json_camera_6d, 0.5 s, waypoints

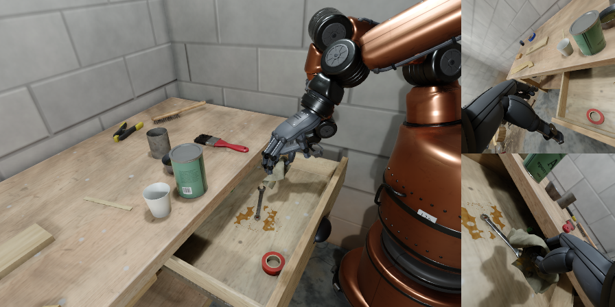R 194 52 1017, -5 83 55, -98 -15 14, 0, tips 18 46 98, 18 60 106, 4 55 106, -10 52 103. L 120 13 590, 7 84 53, 94 -23 24, 81, tips 13 10 103, 18 -89 104, 3 -89 105, -11 -90 102. Camera 718, -7 -84 -53
{"right": {"position": [0.194, 0.052, 1.017], "rotation": [-0.201, 0.530, -0.824, -0.978, -0.155, 0.139], "gripper": 0.000, "thumb": [0.018, 0.046, 0.098], "index": [0.018, 0.060, 0.106], "middle": [0.004, 0.055, 0.106], "ring": [-0.010, 0.052, 0.103]}, "left": {"position": [0.120, 0.013, 0.590], "rotation": [-0.322, -0.486, 0.813, 0.944, -0.230, 0.236], "gripper": 0.081, "thumb": [0.013, 0.010, 0.103], "index": [0.018, -0.089, 0.104], "middle": [0.003, -0.089, 0.105], "ring": [-0.011, -0.090, 0.102]}}

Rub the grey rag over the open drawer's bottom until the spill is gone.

{"right": {"position": [0.187, 0.138, 1.039], "rotation": [-0.184, 0.531, -0.827, -0.982, -0.125, 0.138], "gripper": 0.000, "thumb": [0.017, 0.065, 0.085], "index": [0.017, 0.037, 0.097], "middle": [0.004, 0.041, 0.100], "ring": [-0.010, 0.051, 0.103]}, "left": {"position": [0.120, 0.013, 0.590], "rotation": [-0.322, -0.486, 0.812, 0.944, -0.230, 0.236], "gripper": 0.081, "thumb": [0.013, 0.010, 0.103], "index": [0.018, -0.089, 0.104], "middle": [0.003, -0.089, 0.105], "ring": [-0.011, -0.090, 0.102]}}
